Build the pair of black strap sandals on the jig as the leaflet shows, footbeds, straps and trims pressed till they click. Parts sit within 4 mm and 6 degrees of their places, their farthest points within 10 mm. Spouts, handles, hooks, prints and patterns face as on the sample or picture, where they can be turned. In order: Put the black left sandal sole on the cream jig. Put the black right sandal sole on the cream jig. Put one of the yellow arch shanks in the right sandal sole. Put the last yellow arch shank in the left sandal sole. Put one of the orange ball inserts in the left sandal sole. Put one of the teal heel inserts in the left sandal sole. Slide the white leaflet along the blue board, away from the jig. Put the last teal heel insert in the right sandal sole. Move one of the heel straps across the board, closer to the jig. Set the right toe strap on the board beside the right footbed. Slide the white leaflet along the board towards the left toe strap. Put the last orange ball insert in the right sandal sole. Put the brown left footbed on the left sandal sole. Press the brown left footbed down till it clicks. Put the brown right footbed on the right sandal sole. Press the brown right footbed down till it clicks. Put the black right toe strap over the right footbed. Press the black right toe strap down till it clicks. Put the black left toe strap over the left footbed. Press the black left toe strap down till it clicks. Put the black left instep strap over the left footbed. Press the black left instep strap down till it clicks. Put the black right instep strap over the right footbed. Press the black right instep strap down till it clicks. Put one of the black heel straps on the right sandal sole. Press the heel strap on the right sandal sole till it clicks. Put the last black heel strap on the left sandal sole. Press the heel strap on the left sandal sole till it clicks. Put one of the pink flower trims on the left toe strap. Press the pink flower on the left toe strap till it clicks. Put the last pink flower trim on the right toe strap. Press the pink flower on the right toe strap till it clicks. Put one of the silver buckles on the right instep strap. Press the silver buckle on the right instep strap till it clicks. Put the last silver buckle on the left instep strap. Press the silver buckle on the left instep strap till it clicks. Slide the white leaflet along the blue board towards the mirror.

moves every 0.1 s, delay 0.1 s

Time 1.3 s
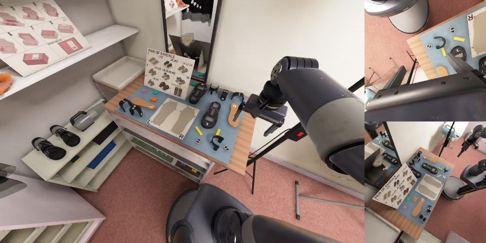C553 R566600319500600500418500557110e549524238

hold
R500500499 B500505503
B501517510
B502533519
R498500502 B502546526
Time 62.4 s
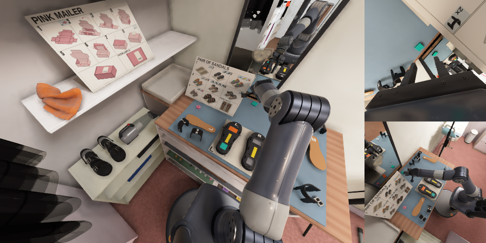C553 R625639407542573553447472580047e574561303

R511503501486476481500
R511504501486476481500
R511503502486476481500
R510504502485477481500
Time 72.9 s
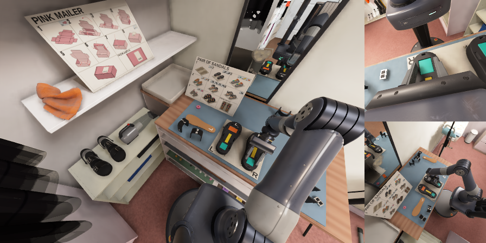C553 R591663305456565438418500558044e588559295

R500491498
hold
hold
hold
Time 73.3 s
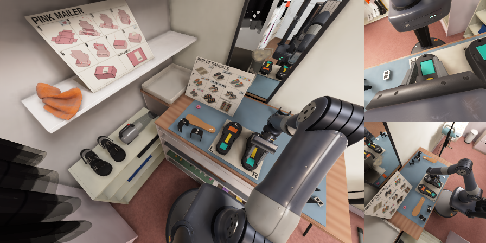C553 R592660304456566438418500558044e587558294

R506491505503500498535
R514484513506500496500
R526482525510500492500
R537483536514500489500
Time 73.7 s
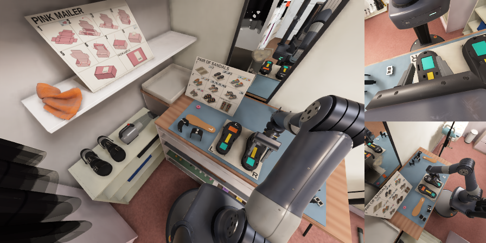C553 R598655311461573444418500558067e586555291

R544486543517500487500
R547489547519501486500
R547491548520501485500
R548492549520500485500
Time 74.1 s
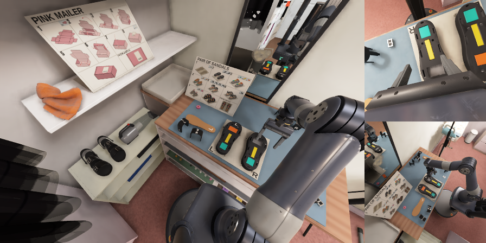C553 R617650331477592467419501559079e588554290

R549494549520500485500
R549495548520500485500
R549495548520500485500
R550496550520500485500
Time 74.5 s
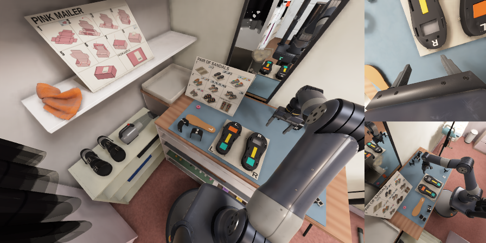C553 R638647352498600495419501559079e592559292

R550497550520500485500
R549498549520500485500
R549500549521500485500
R549501549521500485500
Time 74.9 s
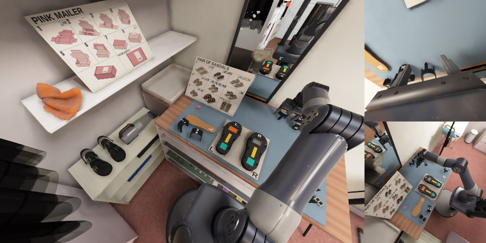C553 R659646374519595524420501559079e597568296

R546504546520501486500
R542508542518501487500
R530512530513500491500
R517514517508500494500
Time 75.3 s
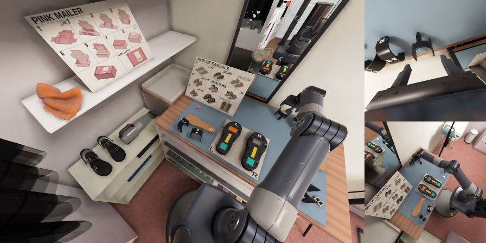C553 R676649392534582546420500560079e603584300

R507509507504500497500
hold
hold
hold
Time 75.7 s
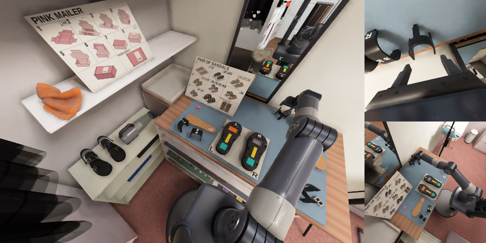C553 R678651394536580548420500560079e604587301

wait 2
R500512499
R501525499500501500500
R500526499
R499517499
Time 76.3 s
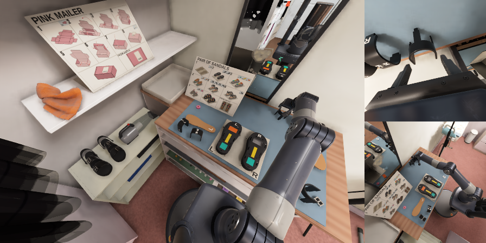C553 R678658394536580548421500561079e605591302

R499508499
hold
R500499499
hold
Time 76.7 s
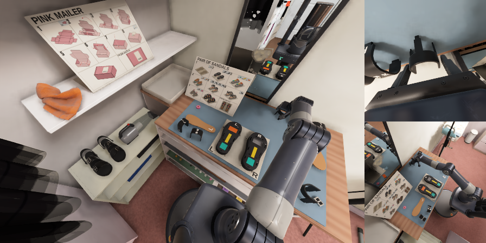C553 R678662394537580548421500561079e605592302

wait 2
R500499499500500500460
R500499499500500500460
R500499499500500500460
R499499499501500500490
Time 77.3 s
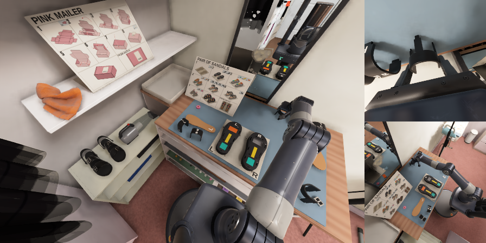C553 R678662394537580548421500561068e605592302

R499499499501500500490
R499499499500500500490
R498495495500499500500
R495486489500498500500
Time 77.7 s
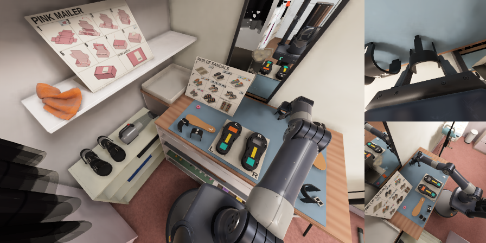C553 R678661393536580549420499560067e605591302

R491479478499496500500
R485481467499493501500
R481486457499490501500
R478488449499489501500
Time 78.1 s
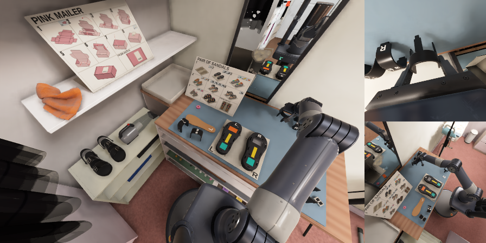C553 R672654380531580551415500552067e603571293

R476491446498488501500
R476494445499488501500
R476497445499488501500
R475498446499488501500
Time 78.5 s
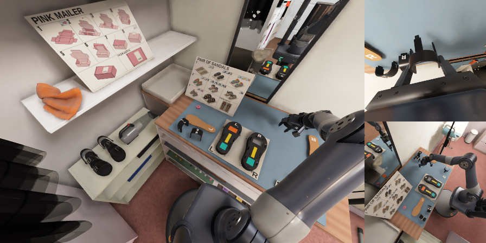C553 R662651357522581555407500537067e599554280

R475500446500487500500
R475502445501487500500
R475506446501488500500
R476510447501488500500
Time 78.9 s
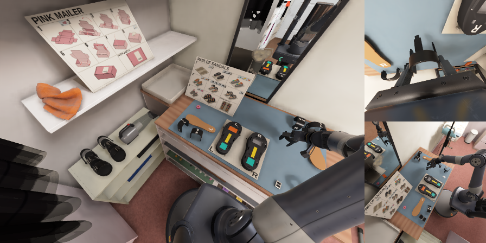C553 R652652334512580559402500520067e597545267

R480513456501490501500
R487515471501493501500
R493514486500496500500
hold
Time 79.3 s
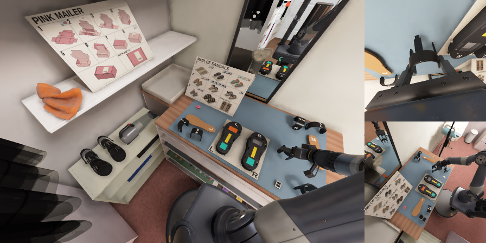C553 R646658321505579561400500509067e599544261

hold
R500499499
hold
R500501500
R500504500
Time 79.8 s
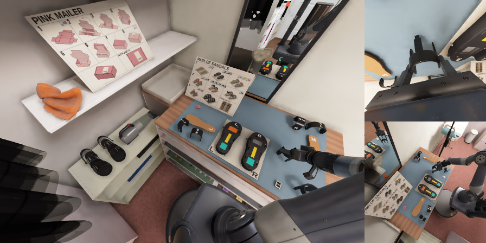C553 R646659320505579560400500508067e599544261

R500506500
R499506499
R499504499
R500502499
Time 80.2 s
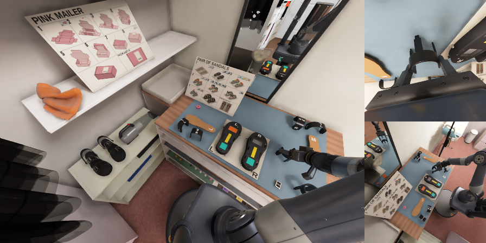C553 R646661320505579561400500508067e601546262

R500501500
hold
hold
R500500500500500500510
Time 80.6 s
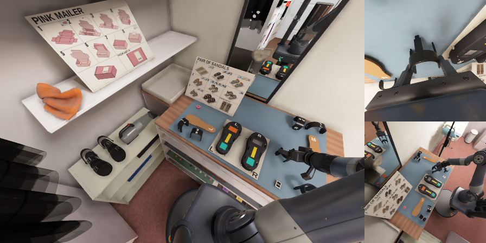C553 R646662320505580560400500509067e601546262

R500500500500500500509
hold
hold
R499495499
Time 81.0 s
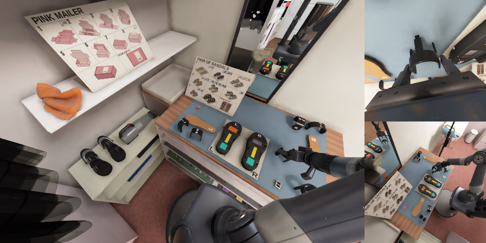C553 R646662321505580560400500509076e601546262

R500488499
R500482499
R500481499
R499485499
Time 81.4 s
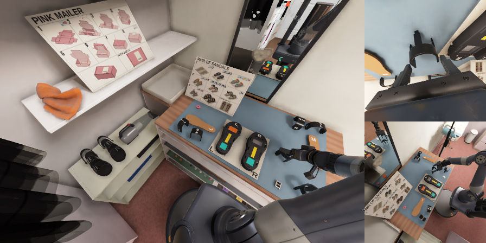C553 R646656320505580560400500509076e597543260

hold
R500498499
hold
hold
R506491507500502500477
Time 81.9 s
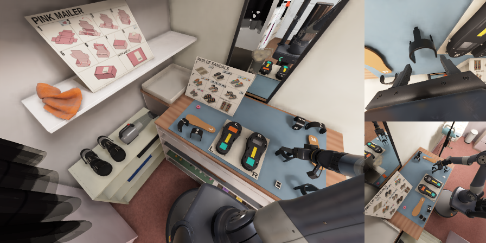C553 R646654320505580560400500509076e596542260

R514483516500504500500
R526481528499507500500
R537484539499511500500
R543488546499513500500
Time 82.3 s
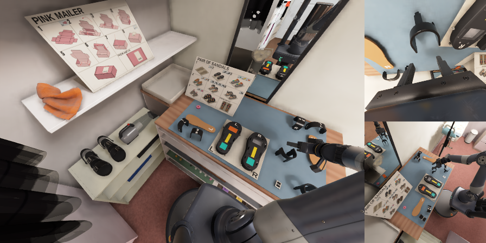C553 R655648329510580559401500517053e597544264

R544491548499513500500
R545494549500514500500
R545497548501514500500
R543500546501513499500
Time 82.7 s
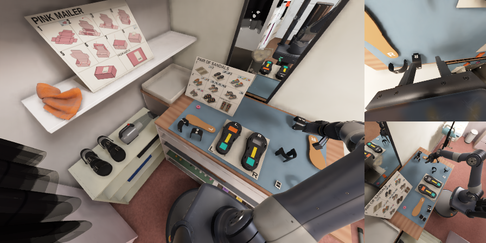C553 R674645350520581555407499536053e604556276

R542502544501512499500
R537505540502511499500
R533509535502510499500
R523513525501508499500
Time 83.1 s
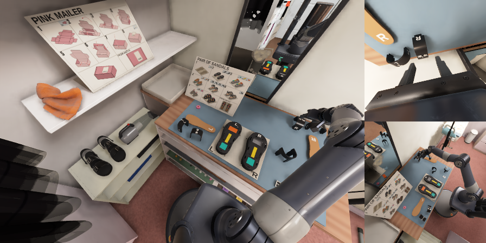C553 R691646369530580551414499551053e612577288

R515515515501505499500
R507509507
R502503502
hold
